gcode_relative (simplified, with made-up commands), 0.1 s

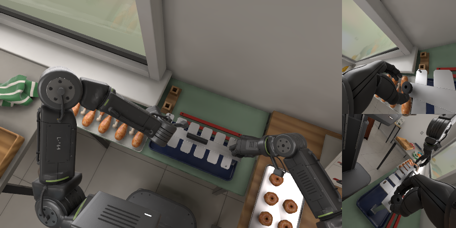R 433 -210 947, 0 1 -100, -17 99 1, 21, tips 13 20 104, 19 53 105, 6 55 106, -9 35 47, -18 35 43. L 432 106 954, -1 0 -100, -71 -71 0, 40, tips 13 -13 104, 20 -66 106, 5 -66 105, -8 -34 56, -18 -33 51. Base. Camera 172 -74 1839, 32 15 -93, 39 -92 -2

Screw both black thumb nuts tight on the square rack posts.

T1 G91 G1 X-1.1 Y0.9 Z-1.0 A0.0 B0.0 C0.0 S6.3
T2 G91 G1 X0.0 Y0.2 Z-2.0 A0.0 B0.0 C0.0 S39.6
